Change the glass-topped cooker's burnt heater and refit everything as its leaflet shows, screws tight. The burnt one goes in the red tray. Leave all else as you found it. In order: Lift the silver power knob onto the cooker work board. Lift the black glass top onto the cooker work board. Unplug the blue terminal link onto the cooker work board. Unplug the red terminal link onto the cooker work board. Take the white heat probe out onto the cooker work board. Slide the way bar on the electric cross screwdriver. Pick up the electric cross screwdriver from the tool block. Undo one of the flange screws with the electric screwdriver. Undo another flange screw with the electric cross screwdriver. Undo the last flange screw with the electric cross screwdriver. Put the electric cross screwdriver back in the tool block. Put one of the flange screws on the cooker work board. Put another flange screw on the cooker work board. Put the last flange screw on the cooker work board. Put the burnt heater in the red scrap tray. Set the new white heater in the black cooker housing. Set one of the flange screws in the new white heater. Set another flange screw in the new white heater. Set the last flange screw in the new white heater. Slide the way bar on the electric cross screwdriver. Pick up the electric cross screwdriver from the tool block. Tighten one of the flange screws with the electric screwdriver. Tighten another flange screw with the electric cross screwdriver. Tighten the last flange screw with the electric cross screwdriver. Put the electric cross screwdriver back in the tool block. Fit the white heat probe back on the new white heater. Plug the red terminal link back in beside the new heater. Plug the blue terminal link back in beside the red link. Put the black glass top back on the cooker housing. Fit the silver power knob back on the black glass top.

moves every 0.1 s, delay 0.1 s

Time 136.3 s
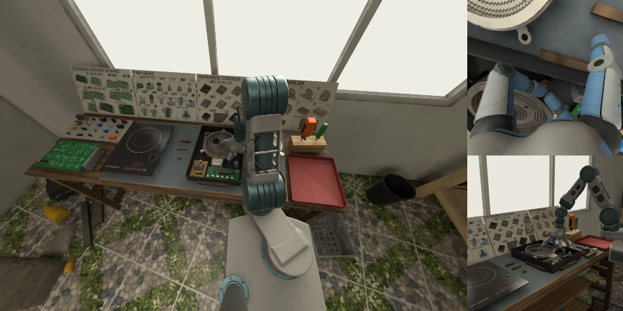C555 R503681376490599508439500420003t500489628i608500650m500511628r389500648e517557330 E503555

R500501500t500493501i513500490m500508501
Rt500496500m500505500r492500493
Rm500502500
Rr495500496
R500499500
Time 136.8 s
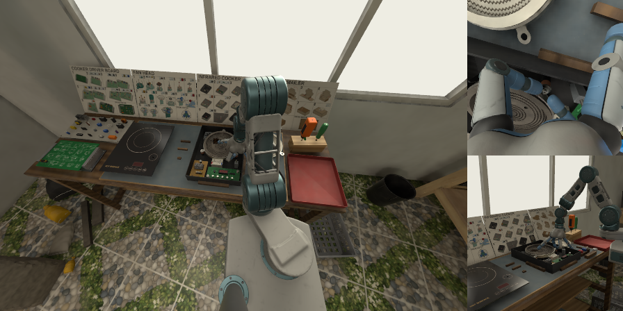C555 R503681376491599508439500420018t500481627i623500639m500519627r378500639e516558330 E503555

R500491500
R500483501
R500480501
R500482501
R500489501
